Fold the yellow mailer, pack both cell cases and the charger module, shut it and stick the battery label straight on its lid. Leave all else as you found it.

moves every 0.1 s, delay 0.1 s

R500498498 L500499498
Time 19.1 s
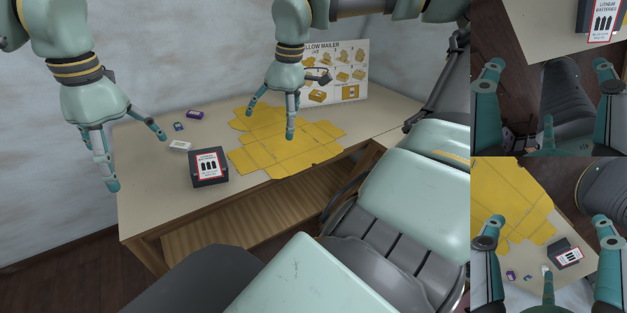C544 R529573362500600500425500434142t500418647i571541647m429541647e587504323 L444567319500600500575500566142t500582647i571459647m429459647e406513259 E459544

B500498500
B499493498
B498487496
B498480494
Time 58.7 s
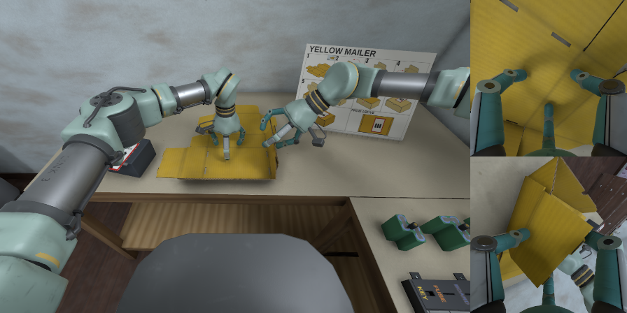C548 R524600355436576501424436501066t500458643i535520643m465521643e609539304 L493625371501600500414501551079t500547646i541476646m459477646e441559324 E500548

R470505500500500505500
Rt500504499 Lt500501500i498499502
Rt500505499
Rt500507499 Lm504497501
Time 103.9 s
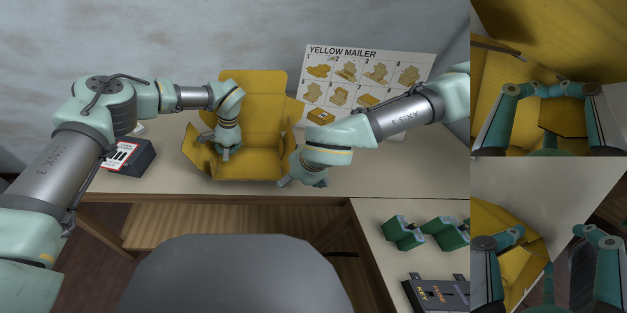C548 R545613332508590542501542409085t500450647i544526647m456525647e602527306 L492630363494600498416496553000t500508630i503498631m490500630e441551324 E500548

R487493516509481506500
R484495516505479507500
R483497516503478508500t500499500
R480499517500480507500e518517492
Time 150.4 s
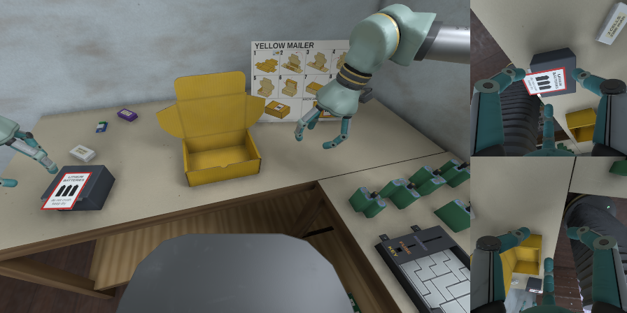C548 R552587344479598500481496402067t500458646i536521647m464521646e614525294 L379592321511599500466504594084t500550647i543475647m457475647e357541253 E500548

B511517419
B512518418
B512518418
B511518419
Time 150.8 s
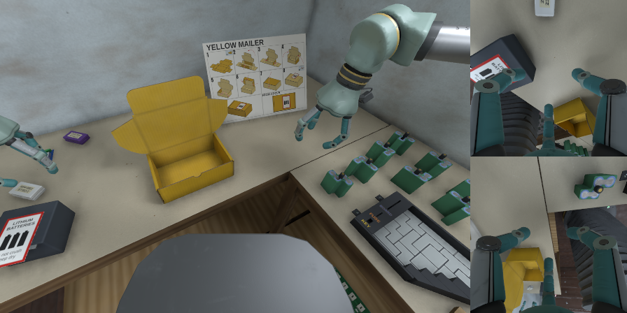C548 R552587344479598500481496402067t500458646i536521647m464521646e614525294 L379592321511599500466504594084t500550647i543475647m457475647e357541253 E500548

B510517422
B510517426
B510515430
B509514436
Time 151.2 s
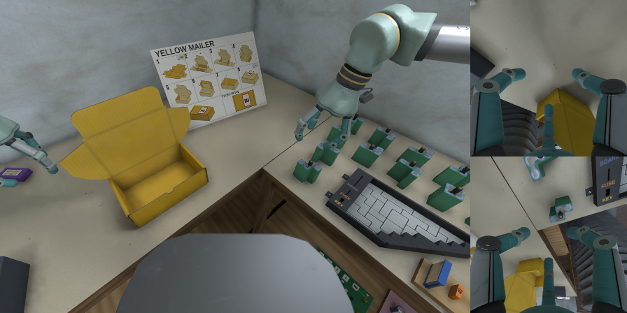C548 R552587344479598500481496402067t500458646i536521647m464521646e615525294 L379592321511599500466504594084t500550647i543475647m457475647e357541252 E500548

B508512443
B507511451
B505509460
B504507469
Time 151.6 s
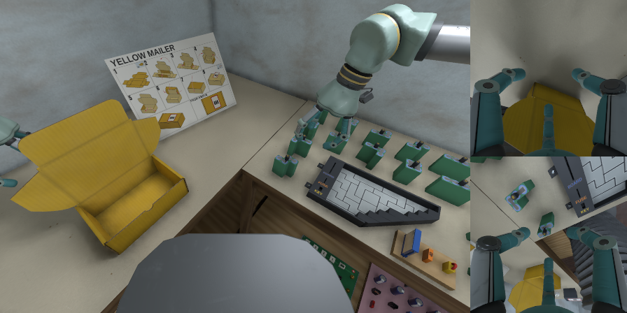C548 R552587344479598500481496402067t500458646i536521647m464521646e615525294 L379592321511599500466504594084t500550647i543475647m457475647e357541252 E500548

B503505478
B501503487
hold
hold
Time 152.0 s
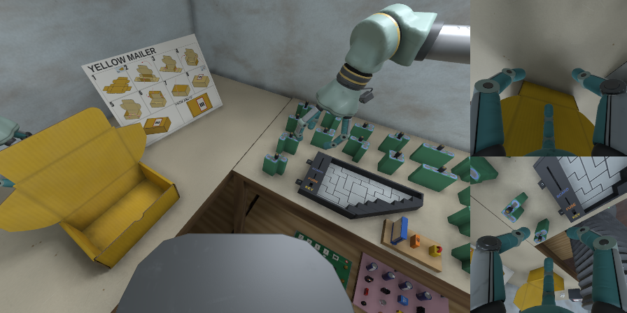C548 R552587344479598500481496402067t500458646i536521647m464521646e615525294 L379592321511599500466504594084t500550647i543475647m457475647e357541253 E500548

hold
hold
hold
L480502482500495501500
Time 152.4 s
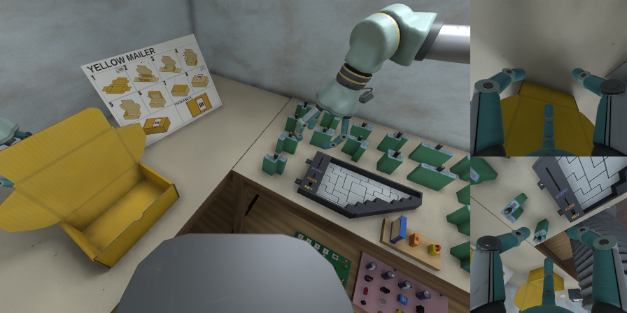C548 R552587344479598500481496402067t500458646i536521647m464521646e614525294 L379592321511599500466504594084t500550647i543475647m457475647e357541252 E500548

L458505464500490502500
L441508450499486502500
L435508446499485502500
L435509445499485503500
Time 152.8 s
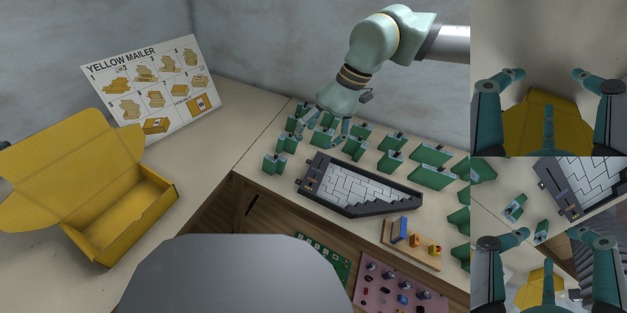C548 R552587344479598500481496402067t500458646i536521647m464521646e614525294 L368594313510600501458503591084t500550647i543475647m457475647e354548243 E500548

L435509446499485503500e500528459
L436510445498484503500e502516459
L435509445498484503500e502502463
L434508444498484504500e503495465
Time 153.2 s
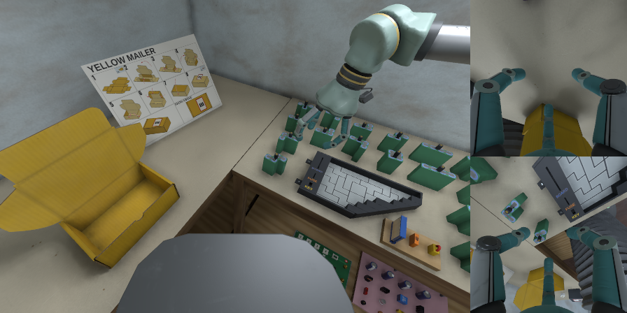C548 R552587344479598500481496402067t500458646i536521647m464521646e614525294 L346598296507600502443503582084t500550647i543475647m457475647e354560228 E500548

L433507445498485504500e503487470
L434507445499485504500e502489478
L434507446499485504500
L435508446499485504500
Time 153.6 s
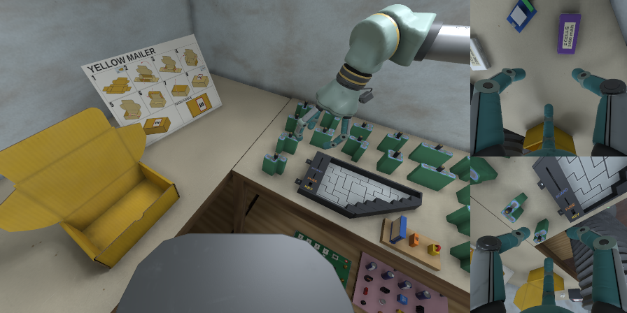C548 R552587344479598500481496402067t500458646i536521647m464521646e614525295 L326601280504600501430502572084t500550647i543475647m457475647e355558217 E500548

L439508449499485503500
L457505463499489503500
L477502480
hold
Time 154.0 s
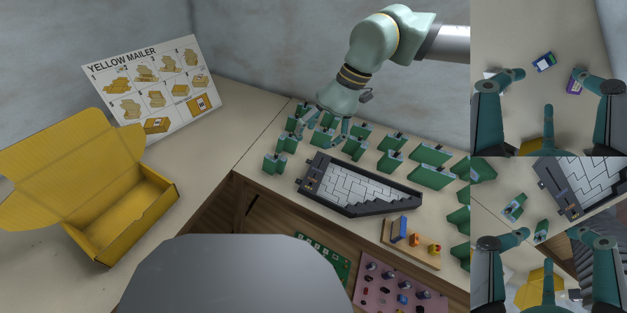C548 R552587344479598500481496402067t500458646i536521647m464521646e614525295 L305604263501600501419501559084t500550647i543475647m457475647e356556216 E500548

hold
hold
hold
L502517500500501500500t500495500i496503500m504502500
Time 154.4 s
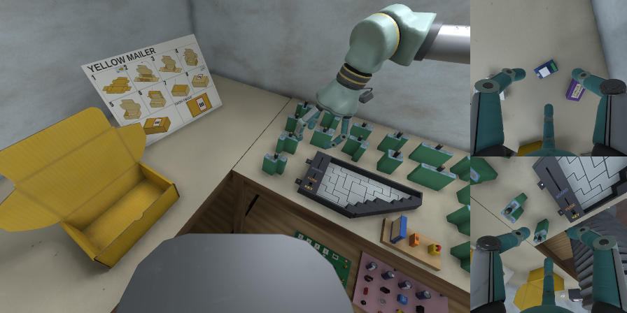C548 R552587344479598500481496402067t500458646i536521647m464521646e614525295 L301604260500600500417500556084t500550647i543475647m457475647e355555216 E500548

L503534501
L504546501t500495500i496503500m504502500
L503545501500501500500t500495500i496502500m504502500
L502538501t500495500i495502500m504503500
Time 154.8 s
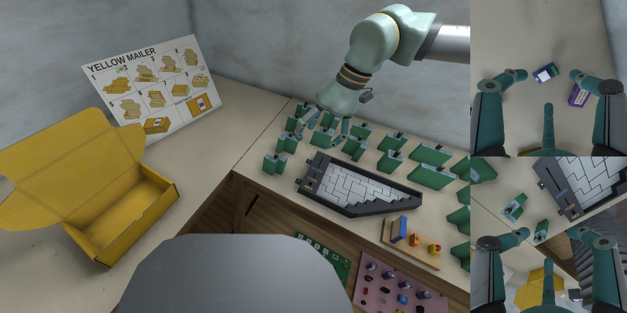C548 R552587344480598500481496402067t500458646i536521647m464521646e614525295 L301613260500600500418500557076t500546647i540477647m460477647e356558216 E500548

L501529500t500495500i495502500m504503500
L501517500t500495500i496502500m505503500
Lt500495500i496503500m505502500
L501501499t500495500i496503500m505502500
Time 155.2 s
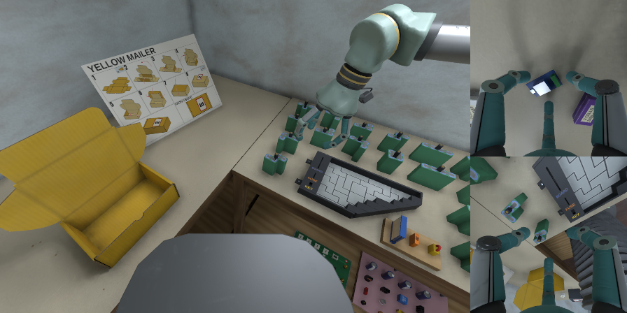C548 R552587344480598500481496402067t500458646i536521647m464521646e615525295 L302625261500600500418500557065t500540647i535479647m464480647e356561216 E500548

Lt500494500i496503500m505503500
Lt500494500i495503500m505503500
Lt500495500i495502500m505503500
Lt500495500i495502500m505503500
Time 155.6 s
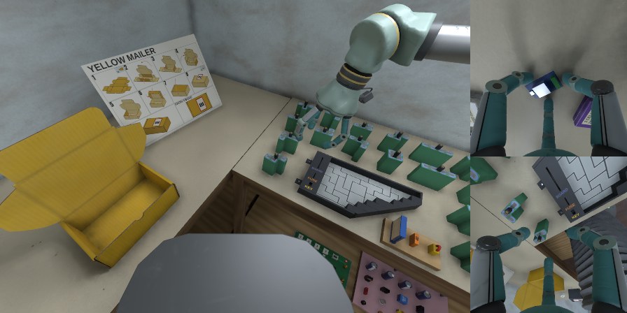C548 R552587344480598500481496402067t500458646i536521647m464521646e614525295 L302626261500600500418500557053t500533647i531483647m470483647e356562216 E500548

Lt500495500i495503500m505503500
Lt500495500i495503500m505503500
Lt500495500i496503500m505503500
Lt500495500i495503500m505503500
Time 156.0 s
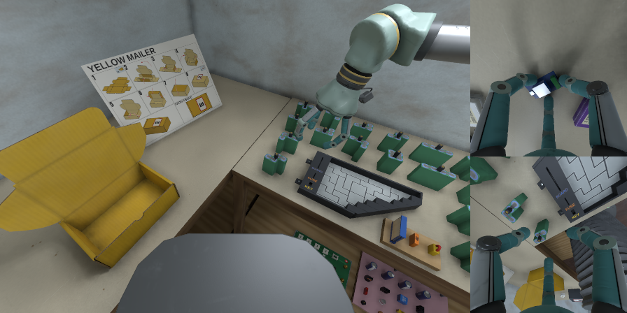C548 R552587344480598500481496402067t500458646i536521647m464521646e615525295 L302626261500600500418500557040t500527647i525485647m476486647e356562216 E500548

Lt500495500i495503500m505503500
Lt500495500i495503500m505503500
Lt500499499i499501499m502501499
Lt500496498i494503497m506503497
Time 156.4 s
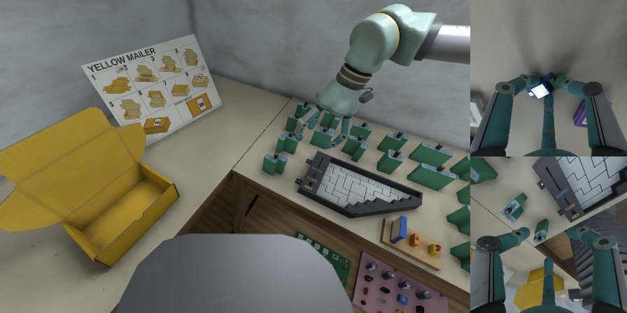C548 R552587344480598500481496402067t500458646i536521647m464521646e614525295 L302626261500600500418500557031t500522647i522488647m479488648e356562216 E500548

Lt500493497i490505495m510505495
Lt500494498i491505496
Lt500497499i495503498m506503498
Lt500497499i494503498m506503498
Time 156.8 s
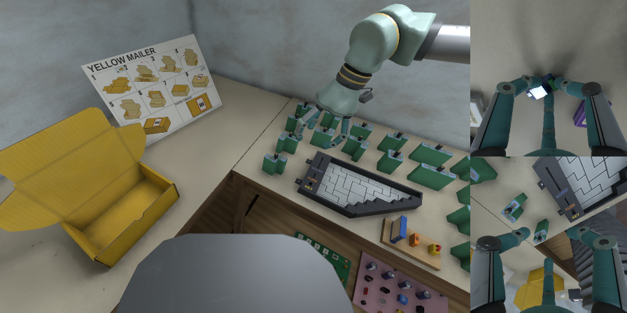C548 R552587344480598500481496402067t500458646i536521647m464521646e614525295 L302626261500600500418500557024t500519646i519490645m482491646e356562216 E500548

hold
hold
hold
Lt500496498
hold
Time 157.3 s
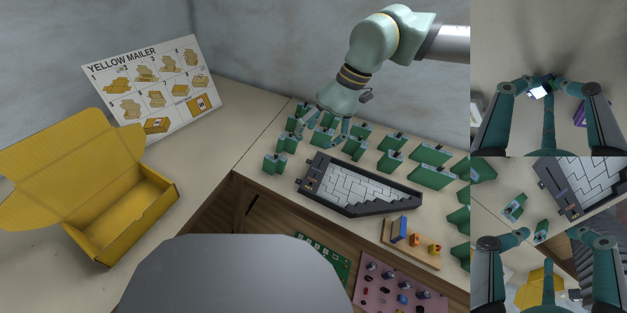C548 R552587344480598500481496402067t500458646i536521647m464521646e614525295 L302626261500600500418500557024t500519646i519490646m482491646e356562216 E500548

L501497498
hold
hold
hold
L501480499500503500500
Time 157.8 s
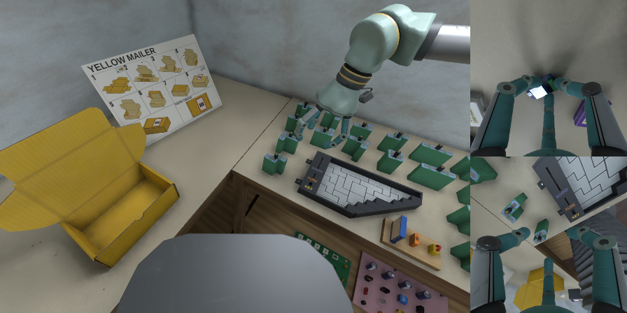C548 R552587344480598500481496402067t500458646i536521647m464521646e614525295 L302625260500600500418500557024t500519645i519490646m482491646e356562216 E500548

L502460500500506500500
L505439502500515500500e499481500
L511430506500524500500i493503498m507503497e499478500
L525430515500531500500t500496498i492503497m508504496
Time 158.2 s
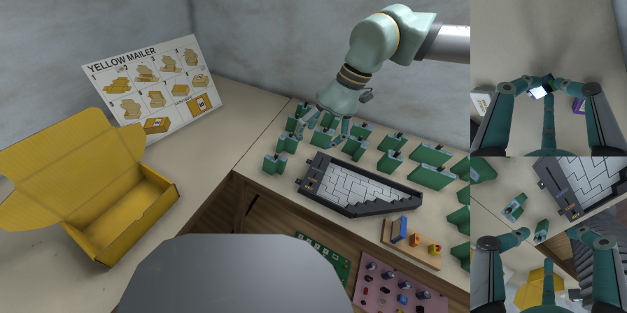C548 R552587344480598500481496402067t500458646i536521647m464521646e615525295 L302615261500600500422500563024t500519645i519490646m482491646e356558215 E500548

L540435524500534500500t500495498i491504496m510504495
L554442533500535500500t500494498i490504496e501474500
L562448538500535500500m510504496e500471505
L566452540500535499500e500471510
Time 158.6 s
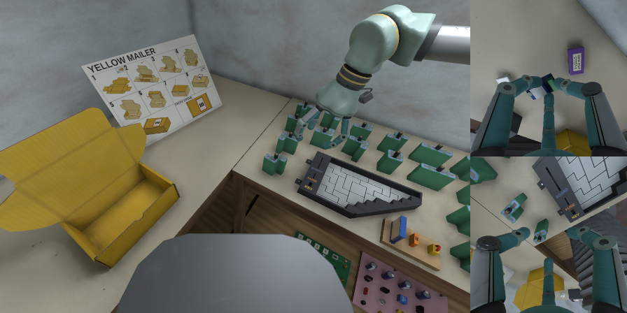C548 R552587344480598500481496402067t500458646i536521647m464521646e615525295 L312594268499600500450499587023t500518645i518490646m483491646e356550214 E500548

L567454541500535499500e499472518
L566455540500534499500e498478525
L563457538500533499500e498482530
L554463533500528499500e498489531
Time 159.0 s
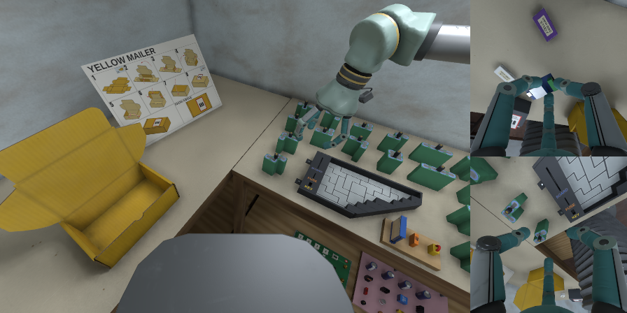C548 R552587344480598500481496402067t500458646i536521647m464521646e614525295 L334578281499600500488500599023t500518645i518490646m483491646e356541218 E500548

L544470526500522499500e498494531
L536475521501518499500e499495527
L532477518501516499500
L531477518501516500500t500496498i491504496m509504496
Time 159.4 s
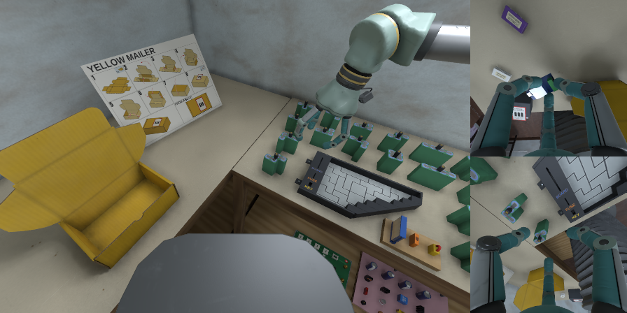C548 R552587344480598500481496402067t500458646i536521647m464521646e614525294 L350567291500600499517501599023t500518645i518490646m483491646e355537227 E500548

L533477518500517500500t500497499i492503497m508503497e505475520
L534476520500517500500t500496498i491504496m509504496e508467518
L536475521500518500500t500495498i490505496m510505496e511461517
L543470525501521499500e516454522
